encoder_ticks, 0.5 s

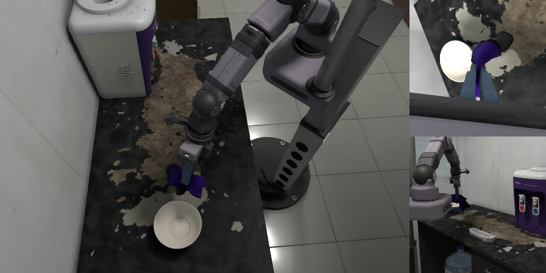R joints -86 47 76 8 35 65, 86 616 157, -5 38 -92, 25 -89 -38, 9. Torso joints 805. Camera -180 844 989, 33 -39 -86, -76 -65 0
1073,2584,2915,2134,2445,2792,9,805

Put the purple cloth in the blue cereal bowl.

971,2735,2655,2024,2467,3078,4,805
